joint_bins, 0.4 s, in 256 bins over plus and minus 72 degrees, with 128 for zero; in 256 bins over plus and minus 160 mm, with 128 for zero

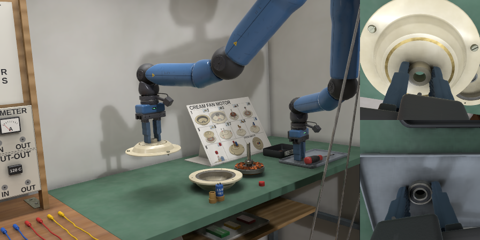R joints 46 -3 83 0 -80 -36, 307 -446 20, 0 1 -100, -17 -99 -1, 34. L joints -7 39 54 0 -93 -13, 654 150 200, 0 0 -100, -33 -95 0, 32. Torso joints 838. Base. Camera -133 1207 438, 53 -84 -14, -85 -53 -6

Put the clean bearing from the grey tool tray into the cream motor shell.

126 125 139 128 120 130 65 128 128 128 128 128 128 0 128 128 128 128
